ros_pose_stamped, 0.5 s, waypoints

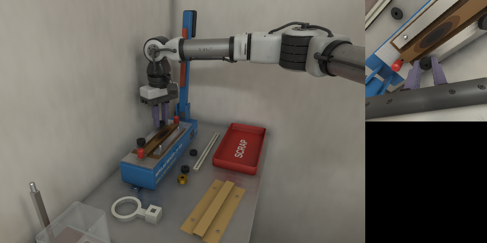R 884 -38 98, 1 0 -100, 4 100 0, 22. Base. Camera 345 405 428, 64 -64 -43, -71 -70 0
pose: {position: {x: 0.8838, y: -0.0375, z: 0.0975}, orientation: {x: 0.019, y: 1.000, z: 0.002, w: 0.003}}
gripper: {position: 0.0225}
base: {forward: 0.0000, left: 0.0000, turn_left: 0.000}

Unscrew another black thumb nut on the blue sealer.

pose: {position: {x: 0.8820, y: -0.0393, z: 0.0973}, orientation: {x: 0.132, y: 0.991, z: -0.001, w: 0.000}}
gripper: {position: 0.0345}
base: {forward: -0.0001, left: 0.0000, turn_left: 0.000}
